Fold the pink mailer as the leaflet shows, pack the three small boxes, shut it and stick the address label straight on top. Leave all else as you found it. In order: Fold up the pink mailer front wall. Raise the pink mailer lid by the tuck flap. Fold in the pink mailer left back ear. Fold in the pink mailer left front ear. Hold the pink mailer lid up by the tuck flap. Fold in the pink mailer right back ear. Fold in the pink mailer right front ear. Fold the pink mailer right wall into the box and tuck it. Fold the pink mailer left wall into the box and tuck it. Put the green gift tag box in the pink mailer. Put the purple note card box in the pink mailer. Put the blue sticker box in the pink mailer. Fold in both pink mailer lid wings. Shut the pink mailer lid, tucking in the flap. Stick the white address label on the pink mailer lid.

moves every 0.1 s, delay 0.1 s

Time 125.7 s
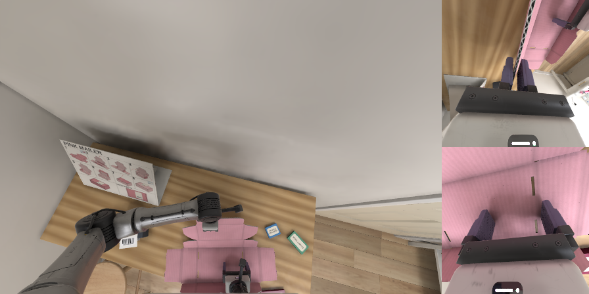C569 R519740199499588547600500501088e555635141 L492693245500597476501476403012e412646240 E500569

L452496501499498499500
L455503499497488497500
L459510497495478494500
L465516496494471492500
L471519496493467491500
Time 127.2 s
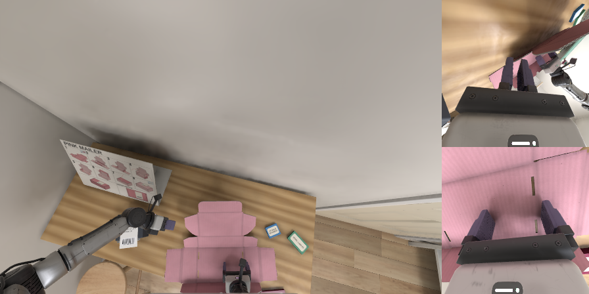C569 R519740199499588547600500501088e555635141 L450725241567572482572431493012e380634205 E500569

L529529491488488496500
L534514487495495499500
L525505477
L512501466502500501500
L504496460507500501500
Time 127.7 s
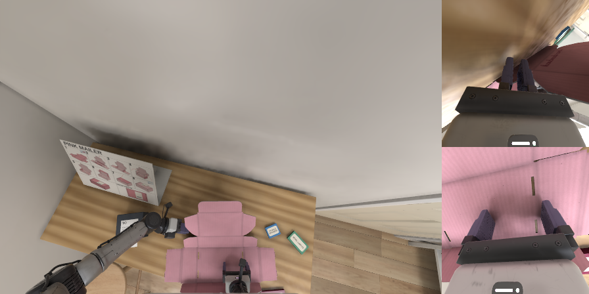C569 R519740199499588547600500501088e555635141 L464738234576563483565427520012e396646202 E500569

L504492461511501501500e487488471
L507493468512501504500e488489480
L512496479512501507500e491493493
L513495487512501509500
L513495490512501509500
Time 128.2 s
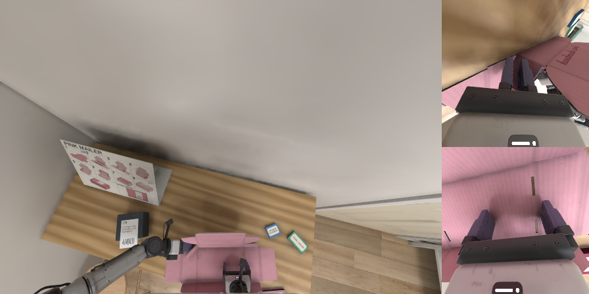C569 R519740199499588547600500501088e555635142 L468735218572570494570429507012e390641191 E500569

L517496491510500509500e513503474
L520500494508500512500e526507461
L519502496507500515500
L512503497507499516500
L512504500508498518500
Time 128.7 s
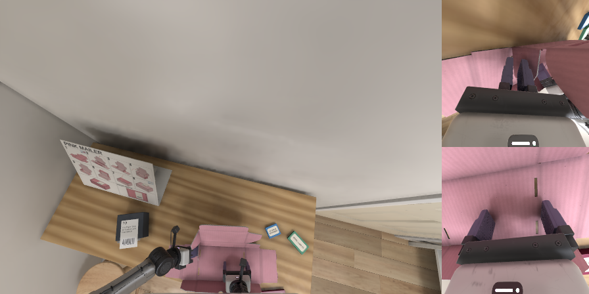C569 R519740199500588547600500500088e555635142 L475734215558581508582442495012e397642177 E500569

L517505503510497522500
L518505505511496525500
L516506507509495524500
L514507508507495521500
L509505506504496513500
